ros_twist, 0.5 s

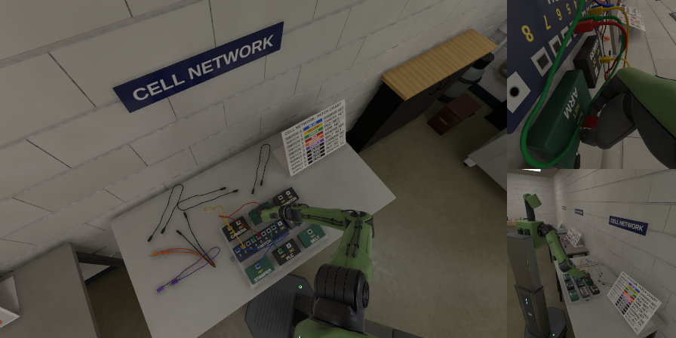R 313 -465 910, 51 -47 -72, 71 70 5, 10, tips 15 29 124, 15 64 125, 7 43 74, -10 40 66. Base. Camera 292 -127 2116, 9 -41 -91, -97 -26 2

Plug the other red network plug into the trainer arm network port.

twist: {linear: {x: 0.005, y: 0.003, z: 0.019}, angular: {x: -0.05, y: 0.14, z: -0.09}}
gripper: {position: 0.008}
thumb: {thumb_x: 0.000, thumb_y: 0.002, thumb_z: 0.000}
index: {index_x: 0.001, index_y: 0.004, index_z: 0.003}
middle: {middle_x: 0.000, middle_y: 0.000, middle_z: 0.000}
ring: {ring_x: 0.000, ring_y: 0.000, ring_z: 0.000}
cmd_vel: {linear: {x: 0.000, y: 0.000}, angular: {z: 0.000}}
